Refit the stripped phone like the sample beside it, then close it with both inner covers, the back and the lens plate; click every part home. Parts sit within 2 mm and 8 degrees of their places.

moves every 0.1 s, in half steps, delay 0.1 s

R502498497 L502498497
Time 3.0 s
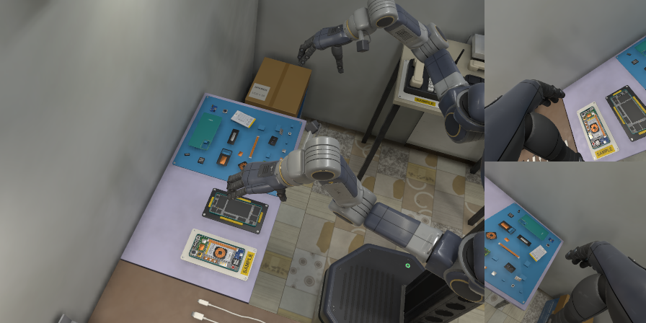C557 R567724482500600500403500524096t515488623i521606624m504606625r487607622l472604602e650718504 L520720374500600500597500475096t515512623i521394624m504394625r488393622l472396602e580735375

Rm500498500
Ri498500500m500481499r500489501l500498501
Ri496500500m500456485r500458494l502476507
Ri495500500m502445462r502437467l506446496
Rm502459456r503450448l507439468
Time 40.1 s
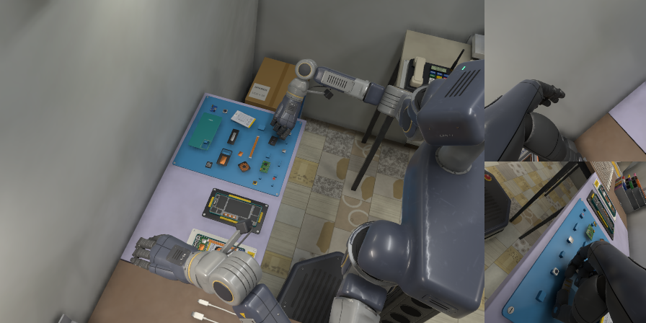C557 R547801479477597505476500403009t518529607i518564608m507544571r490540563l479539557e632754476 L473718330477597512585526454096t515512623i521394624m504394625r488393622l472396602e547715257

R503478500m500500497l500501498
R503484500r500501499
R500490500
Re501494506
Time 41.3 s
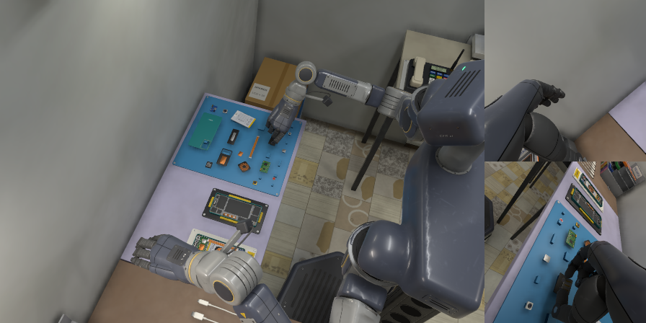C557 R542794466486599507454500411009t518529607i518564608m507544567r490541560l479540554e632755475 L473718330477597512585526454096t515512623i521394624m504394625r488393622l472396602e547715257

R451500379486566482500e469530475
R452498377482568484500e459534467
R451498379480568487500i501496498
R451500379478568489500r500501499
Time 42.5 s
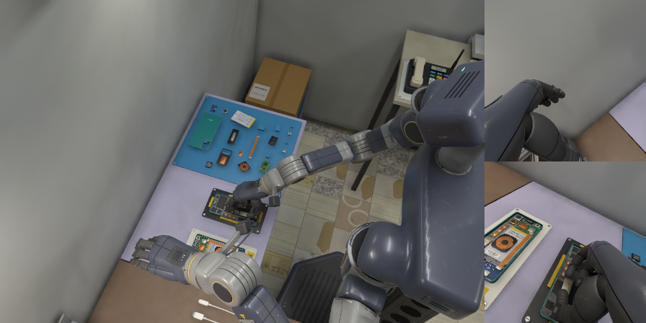C557 R514796395493595470403500524010t518529607i518564608m507545565r490542558l479541552e606773446 L473718330477597512585526454096t515512623i521394624m504394625r488393622l472396602e547715257

R501518496t500502499i501496499r500500501l500499501
Rm500499501r500499502
Rt499502499m500499502l500499502
hold
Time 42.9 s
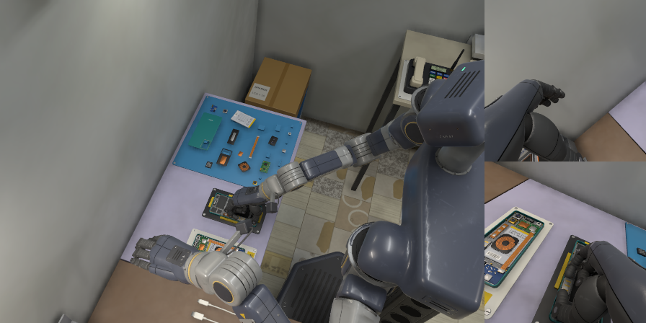C557 R513800393491594469404500529010t518529607i518563608m507544566r490542559l478540553e606774444 L473718330477597512585526454096t515512623i521394624m504394625r488393622l472396602e547715257

hold
R503502502
R503506502
hold
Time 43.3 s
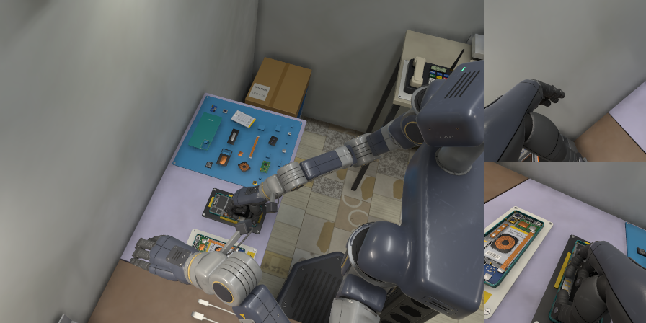C557 R513800393491594469404500529009t517529607i518563609m507544567r490541560l478540554e607775443 L473718330477597512585526454096t515512623i521394624m504394625r488393622l472396602e547715257

Rt500501499i500497499m500500501
Ri500499500m500500501
Rt500499500i500501500m500500499
Rt500498500i500503501m500500499
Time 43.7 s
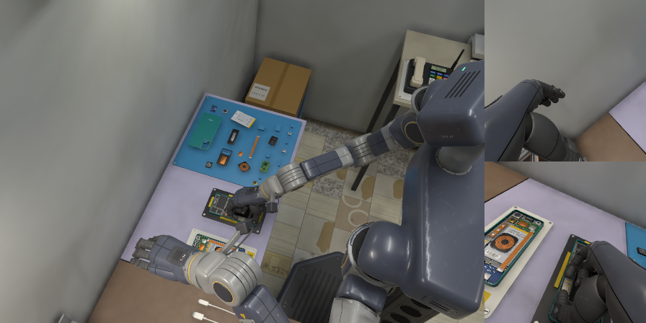C557 R513801393490594468404500529009t517529607i518563608m507544568r490541560l478540554e607775443 L473718330477597512585526454096t515512623i521394624m504394625r488393622l472396602e547715257

Rt500496500i500504500
Rt500497500
hold
R502500501t499499500i499502501
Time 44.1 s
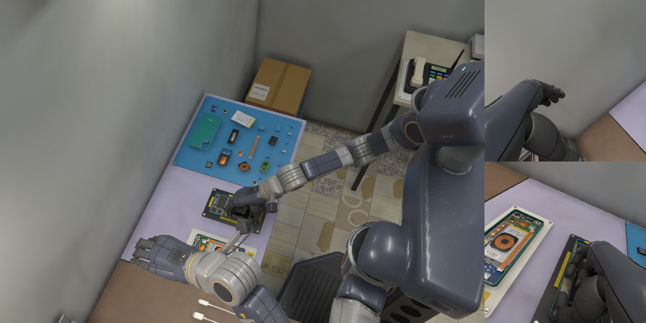C557 R513801393491594468404500529014t517526607i518566607m507544567r490541560l478540554e607775443 L473718330477597512585526454096t515512623i521394624m504394625r488393622l472396602e547715257

hold
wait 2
R503492500t501501500
R503482502t501504500i500495500m500500507r500499506l501499505
R509474512503498500500t501505500
